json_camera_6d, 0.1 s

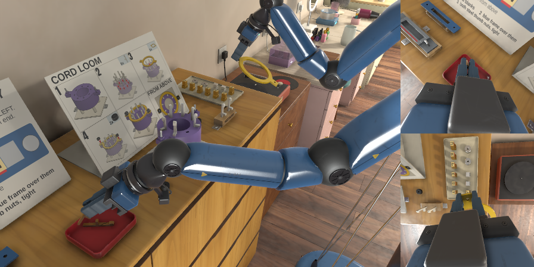R 134 -285 1240, -42 63 66, 40 -52 75, 23. L -234 158 728, -81 50 31, -4 -57 82, 7. Camera 1676, 2 -82 -58
{"right": {"position": [0.134, -0.285, 1.240], "rotation": [-0.816, -0.577, 0.032, 0.400, -0.524, 0.752], "gripper": 0.023}, "left": {"position": [-0.234, 0.158, 0.728], "rotation": [-0.589, -0.648, -0.483, -0.038, -0.574, 0.818], "gripper": 0.007}}

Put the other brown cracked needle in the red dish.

{"right": {"position": [0.135, -0.285, 1.240], "rotation": [-0.817, -0.576, 0.033, 0.399, -0.524, 0.752], "gripper": 0.010}, "left": {"position": [-0.232, 0.168, 0.736], "rotation": [-0.589, -0.648, -0.483, -0.038, -0.575, 0.818], "gripper": 0.000}}
